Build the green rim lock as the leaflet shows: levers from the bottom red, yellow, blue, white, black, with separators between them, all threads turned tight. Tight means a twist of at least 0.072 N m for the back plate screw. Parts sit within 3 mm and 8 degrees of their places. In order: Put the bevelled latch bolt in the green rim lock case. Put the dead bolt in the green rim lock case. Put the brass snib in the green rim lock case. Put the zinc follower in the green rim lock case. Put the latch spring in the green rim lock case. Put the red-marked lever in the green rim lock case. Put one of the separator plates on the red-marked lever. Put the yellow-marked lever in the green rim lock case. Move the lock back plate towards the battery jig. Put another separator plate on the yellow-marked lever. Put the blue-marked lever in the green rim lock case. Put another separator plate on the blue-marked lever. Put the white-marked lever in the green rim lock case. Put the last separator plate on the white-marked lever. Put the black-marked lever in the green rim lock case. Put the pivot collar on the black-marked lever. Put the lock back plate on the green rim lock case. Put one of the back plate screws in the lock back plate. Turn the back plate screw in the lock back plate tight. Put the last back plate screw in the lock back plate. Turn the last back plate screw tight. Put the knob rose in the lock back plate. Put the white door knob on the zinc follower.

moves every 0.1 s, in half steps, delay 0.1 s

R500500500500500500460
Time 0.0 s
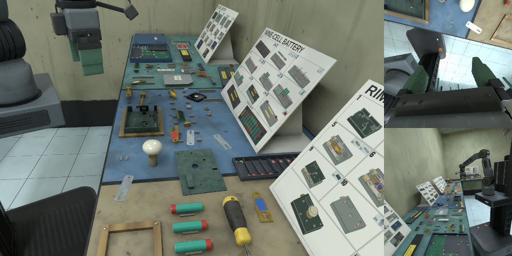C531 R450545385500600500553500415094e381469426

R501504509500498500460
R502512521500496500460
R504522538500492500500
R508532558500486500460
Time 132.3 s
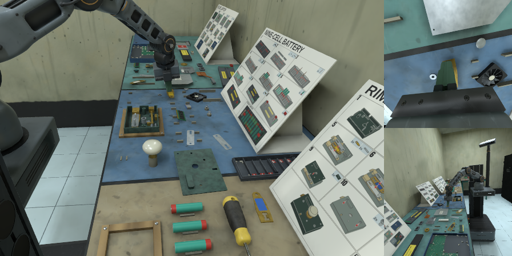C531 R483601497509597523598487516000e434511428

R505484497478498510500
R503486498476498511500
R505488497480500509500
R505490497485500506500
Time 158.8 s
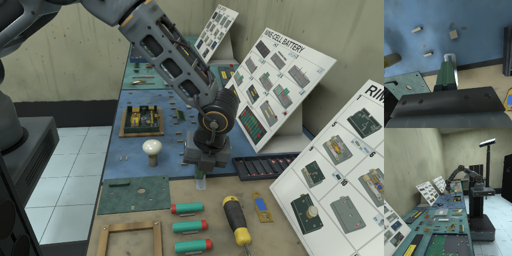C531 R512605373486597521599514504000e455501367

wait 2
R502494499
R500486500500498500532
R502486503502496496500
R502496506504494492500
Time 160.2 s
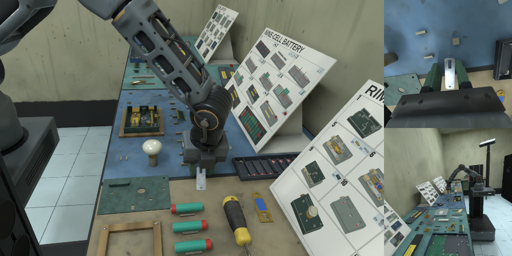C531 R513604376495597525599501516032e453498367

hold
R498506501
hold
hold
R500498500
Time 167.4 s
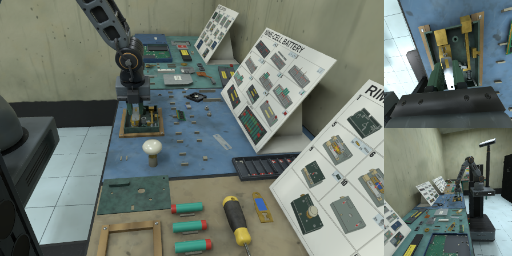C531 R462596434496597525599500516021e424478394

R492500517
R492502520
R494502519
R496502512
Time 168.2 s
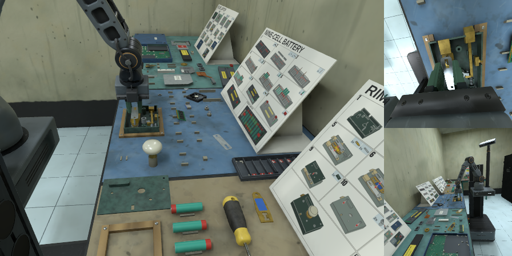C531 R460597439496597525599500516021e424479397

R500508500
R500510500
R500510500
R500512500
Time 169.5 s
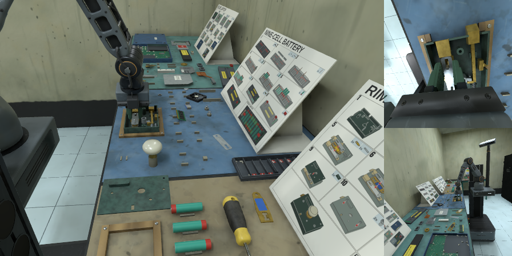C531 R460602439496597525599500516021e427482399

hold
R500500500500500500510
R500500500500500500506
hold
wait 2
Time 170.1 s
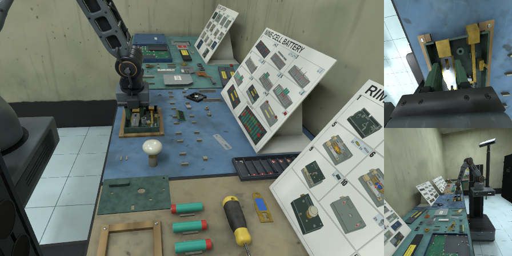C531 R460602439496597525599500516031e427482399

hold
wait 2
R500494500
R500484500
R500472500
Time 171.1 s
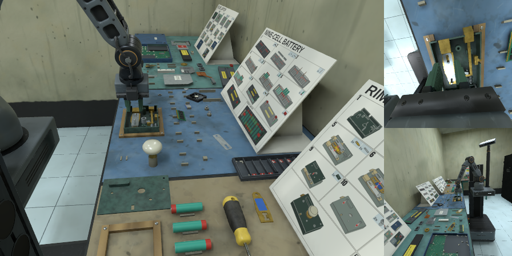C531 R460594439496597525599500516027e422478396

R500494500
hold
hold
hold
R505488497498506501511
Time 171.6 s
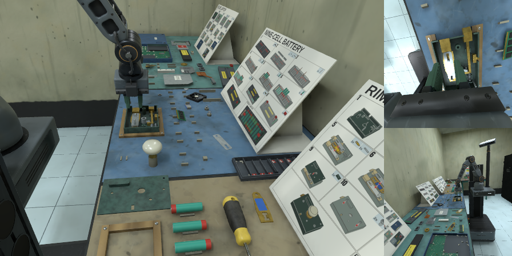C531 R460592439496597525599500516027e421477395

R513474487498514504500
R531472467497524507500
R549478447496536508500
R563486433495548511500
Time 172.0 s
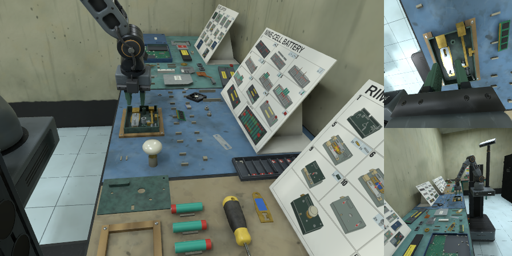C531 R463588435496597524600503505034e420476392

R564496427493554512500
R562502431492556513500
R560502435493558512500
R557500437492558510500
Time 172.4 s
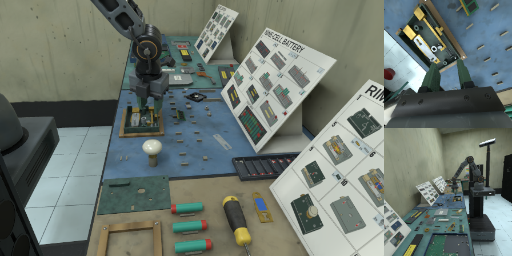C531 R477586420496598521593511466038e425477386

R553500442492558510500
R552502445492558510500
R549502445492558510500
R548500446493556507500
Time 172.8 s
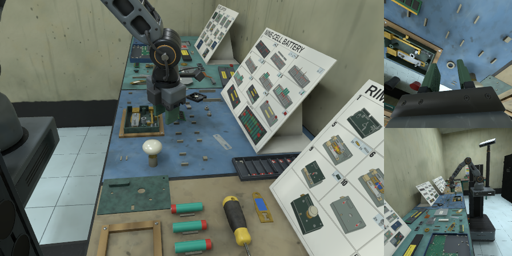C531 R490586407497598518567515428038e431480382

R549500447493558507500
R547500449493558507500
R547502449493558507500
R547502449495558506500
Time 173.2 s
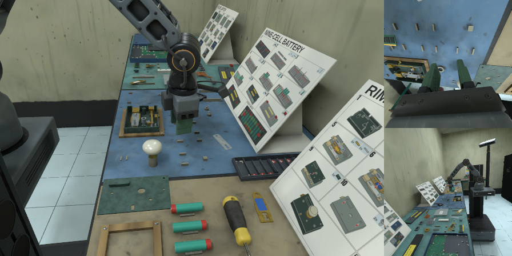C531 R501586395498599514528514405038e437483379

R547500449495558506500
R547500449493558504500
R547500449493558504500
R548500446493558504500
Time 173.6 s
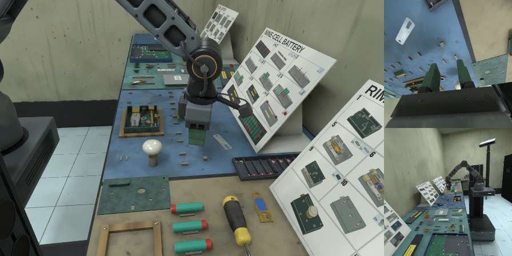C531 R511586383498599510483510402038e444488374

R549500445495558503500
R553502442494558502500
R554502441494558502500
R556500440494558502500
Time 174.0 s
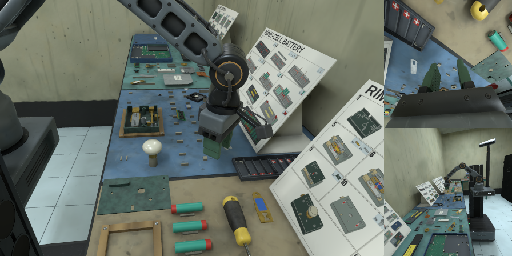C531 R523586371499600507442505419038e450494370

R558500436494558502500
R562502431494560502500
R565508429496558501500
R560520435494548499500
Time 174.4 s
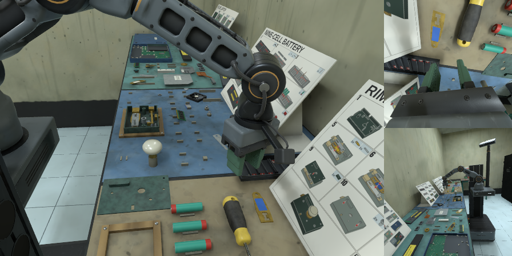C531 R536587356499600503412500453038e458506364

R549530447496538498500
R527532469497524499500
R513528487499514498500
R503516498499506498500
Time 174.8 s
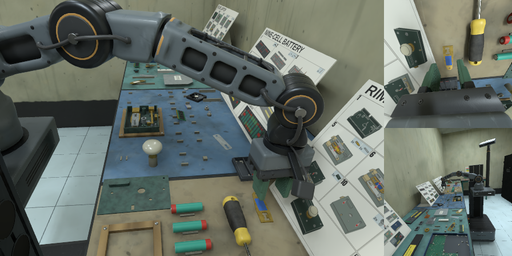C531 R546592345499600500402499481038e465524359

hold
hold
hold
hold
hold
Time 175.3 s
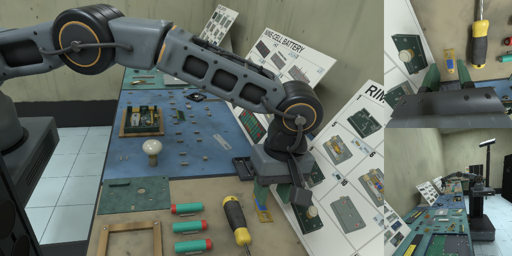C531 R547594345500600500401500484038e466525359

hold
R498512501500502500497
R498524501500504500500
R496534501500506500500
R496536501500506500500
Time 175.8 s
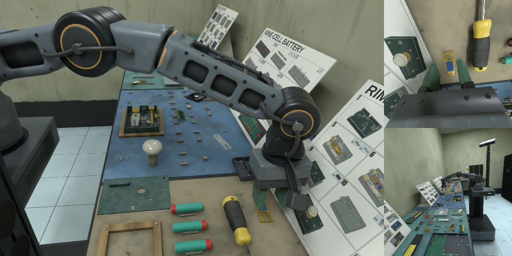C531 R546598345500600500401500486037e466526359

R496532501
R498528501
R500522500
R500518500
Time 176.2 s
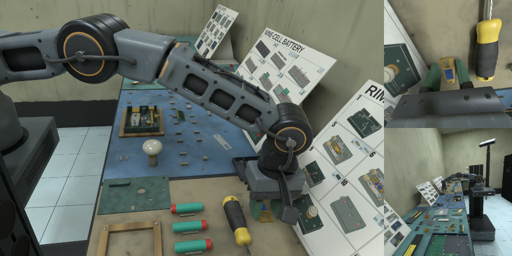C531 R546605345499600500401500488035e466529359

hold
hold
R500504500
hold
R500504500500500500495
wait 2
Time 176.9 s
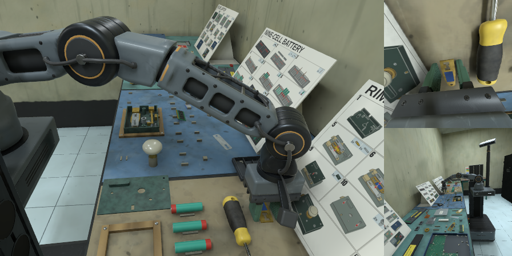C531 R546606345500600500401500488035e467530359

hold
R498504501500500500495
hold
R498504501501500502495
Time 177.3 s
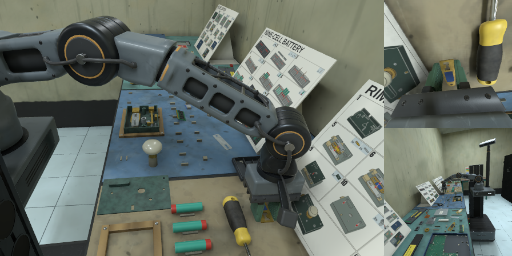C531 R546606345500600500401500488027e467529359

hold
hold
hold
R500488500500500500490
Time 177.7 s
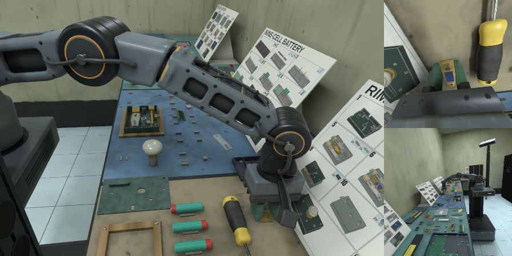C531 R546606345500600500401500488027e467530359

R500472500
R500460500
R498454501
R498446504500492500500
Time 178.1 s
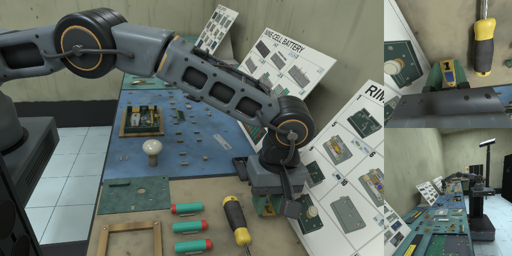C531 R546600345500600500401500488027e466526359

R491438511500480500500
R469436533500462500500
R446446556501448502500
R435464571498442501500
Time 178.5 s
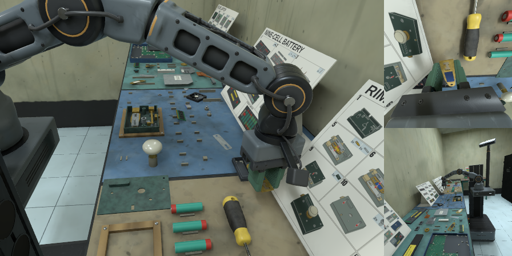C531 R541587350501600500406501467027e462514361

R431486573498438501500
R435498571501436502500
R440500565501438502500
R443500563501438502500
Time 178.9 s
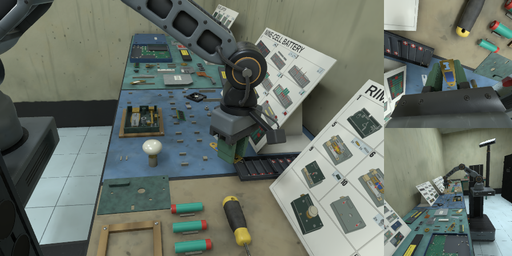C531 R526584366500600500431500427027e452497368

R444500560501438502500
R446500559500436500500
R447498558500438500500
R448498555501438502500
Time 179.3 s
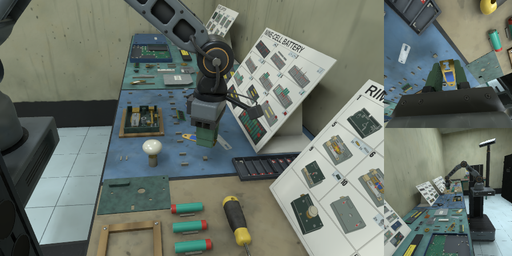C531 R514584379500600500474500404027e444488374

R449500554501438502500
R449500554500438500500
R448500555500438500500
R449498554500438500500
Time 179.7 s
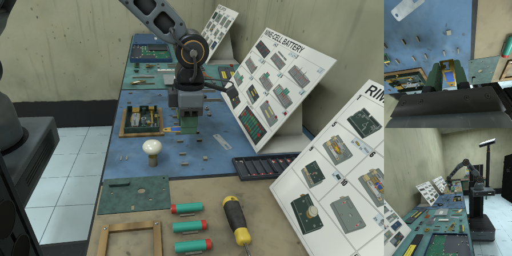C531 R502584391500600500522500402027e437483379

R451498555500438500500
R447500558501438502500
R446500556501438502500
R446500559500438500500
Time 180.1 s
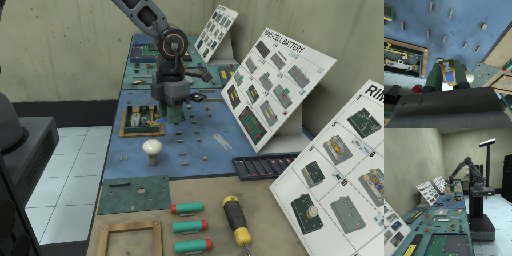C531 R491584403500600500564500423027e430479384

R442500561500438500500
R442498564501438502500
R438500566499436503500
R435506571500438500500
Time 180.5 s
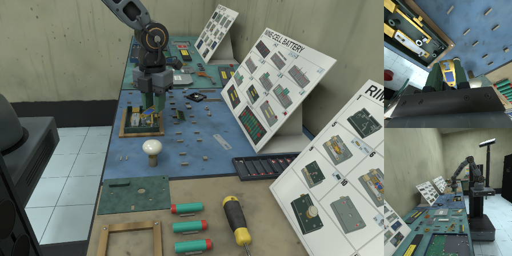C531 R478584417500600500593500463027e424477388

R431514573500440500500
R442536561501446502500
R459556543501456502500
R480554523501472502500
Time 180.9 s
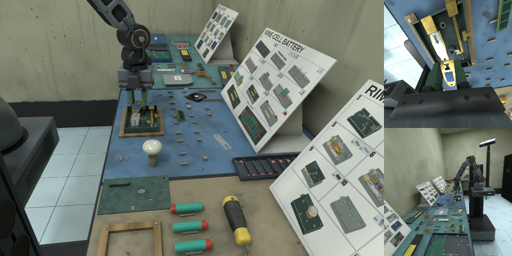C531 R464590431500600499600500506027e420477394

R493536507500486500500
R498518501500494500500
hold
hold
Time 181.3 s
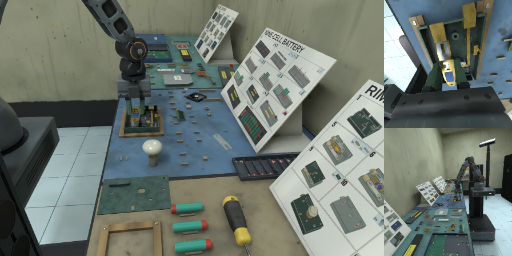C531 R462597433500600499599500517027e423480400

hold
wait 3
R497500509
R493500522500502500500
R490500528
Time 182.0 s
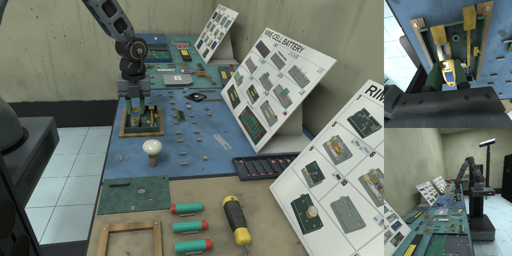C531 R462596435500600499599500516027e423480400

R491500526500502500500
R496502515
R499504506
R500504500
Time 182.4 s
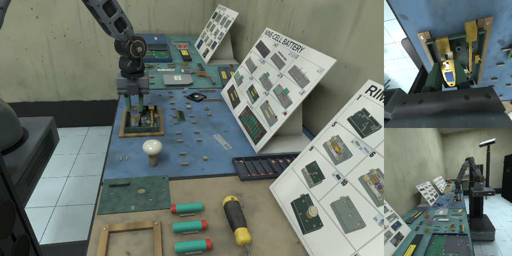C531 R460597439500600499599500515027e423481402

R500506500
R500508500
R500508500
R500510500
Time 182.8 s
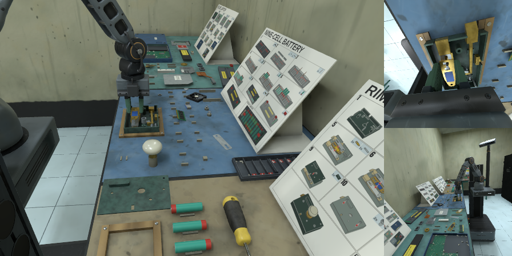C531 R460598439500600499599500515027e423482403

R500510500
R500510500
R500510500
hold
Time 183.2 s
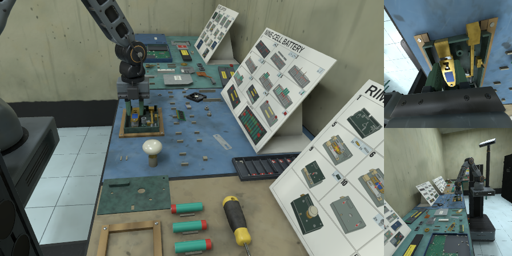C531 R460601439500600499599500515027e424483404

R500502500
hold
hold
R500508500
R500514500
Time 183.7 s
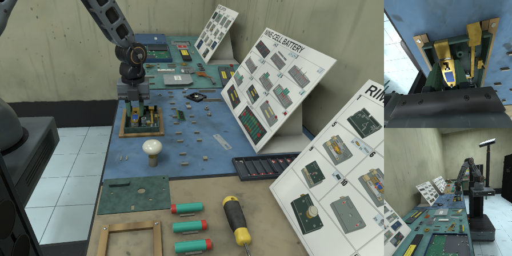C531 R460601439500600499599500515027e425483405

R500510500
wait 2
R500500500500500500510
R500500500500500500504
hold
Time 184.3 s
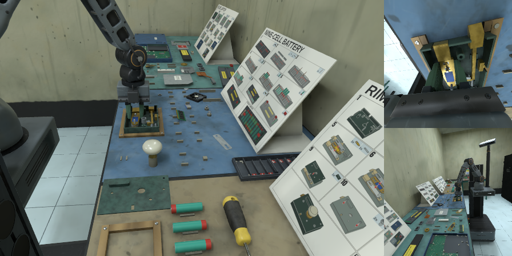C531 R460603439500600499599500515027e426484406

hold
hold
hold
R500494500
R500484500
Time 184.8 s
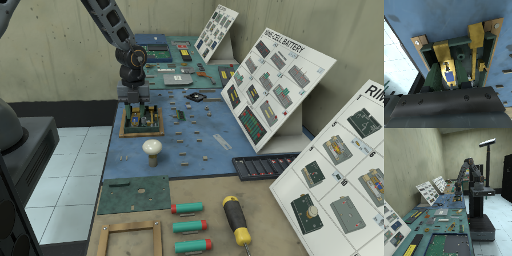C531 R460603439500600499599500515031e426484406

R500472500
R500460500
R500462500
R500472500
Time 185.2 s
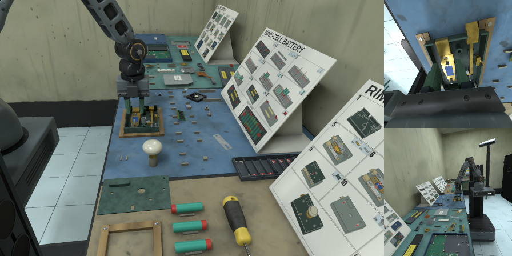C531 R460597439500600499599500515031e423481403

R500484500
R500494500
hold
hold
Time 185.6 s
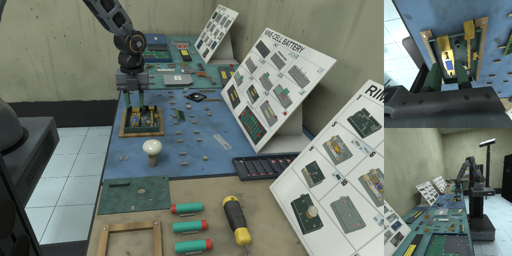C531 R460593439500600499599500515031e421480401

R514500493500510500500
R531500486500522500500
R546500478500536500500
R555502475500548500500
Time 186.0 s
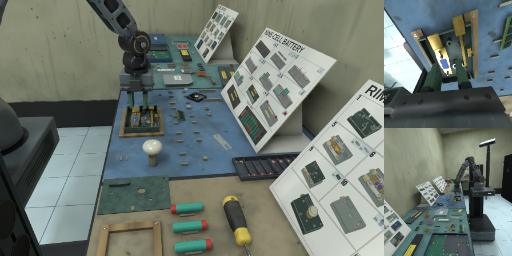C531 R465593437500600500600500503031e422480400

R557502473502556499500
R555500475499558498500
R552500477499558498500
R549500479500560500500
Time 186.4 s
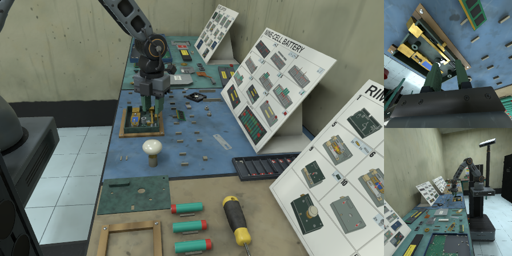C531 R478593431500600500592500461031e429482398

R544500480500560500500
R544500480499558498500
R541500479500558500500
R541500482500558500500
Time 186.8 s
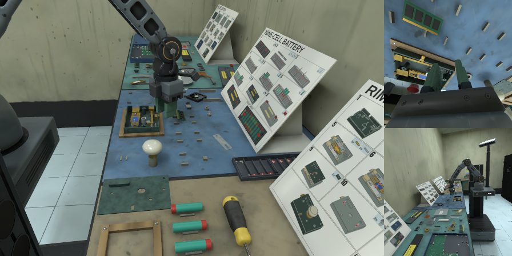C531 R488593427500600500565500424031e434485397

R543500481499560498500
R543502481499560498500
R543500481502560499500
R540500480502558499500
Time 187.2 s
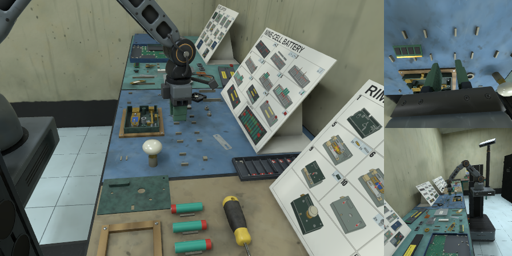C531 R497594422500600500524500403031e439488395

R541500482500558500500
R543502481500560500500
R543502481500558500500
R543500481500558500500
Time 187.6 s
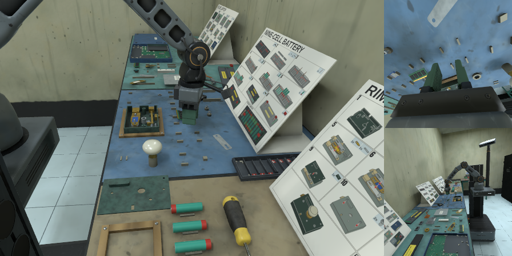C531 R506594418500600500478500402031e444492393

R544500480500558500500
R547500477499558498500
R551500475499560498500
R554500476500560500500
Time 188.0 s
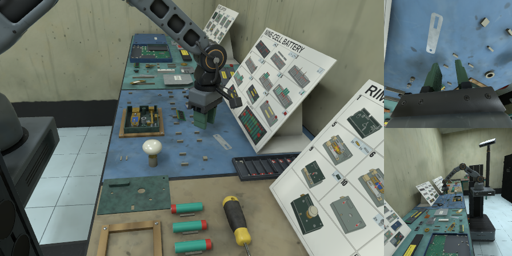C531 R517594413500600500438500422031e449497391

R558502475500556500500
R559502472500550500500
R546500478502536499500
R529500485501522497500
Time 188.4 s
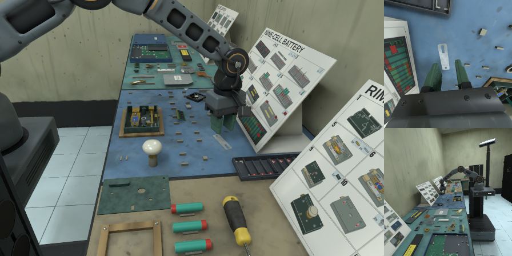C531 R529594408499600500412500453031e456505389

R513500494499510498500
hold
hold
hold
hold
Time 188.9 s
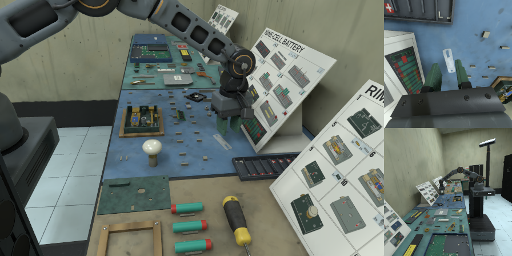C531 R532594406500600500409500459031e458508388

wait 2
R497512507
R495526513500498500500
R491536518
R489540520500498500500
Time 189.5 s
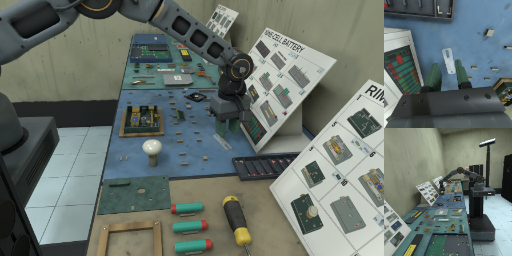C531 R531598408500600500409500458031e458509389

R492534513
R496528505
R498522501
R501518502
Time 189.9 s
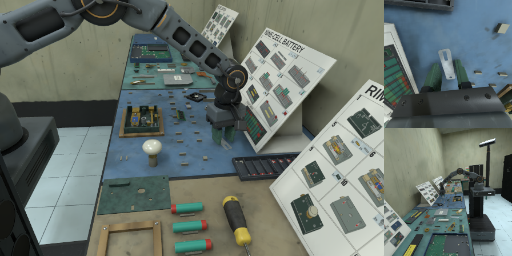C531 R530605411500600500409500458031e459512391

R500510500
hold
R500506500
hold
hold
R500506500500500500494
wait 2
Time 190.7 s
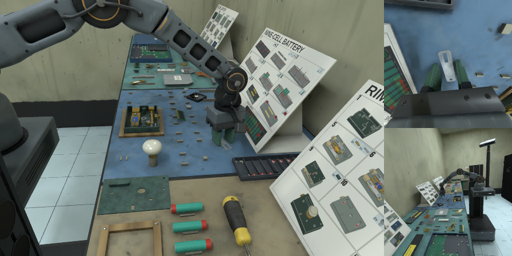C531 R530606411500600500409500458031e460513391

hold
hold
hold
R496506498500506500500
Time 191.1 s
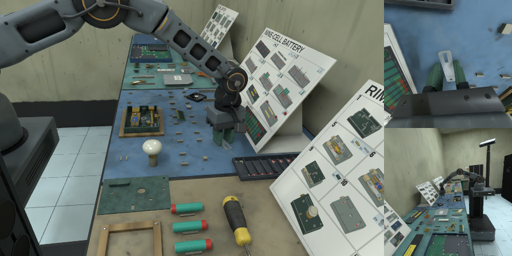C531 R530606411500600500409500458025e460513391

R488504496500516500500
R482504495500524500500
R479504495500528500500
R479504495501528502500
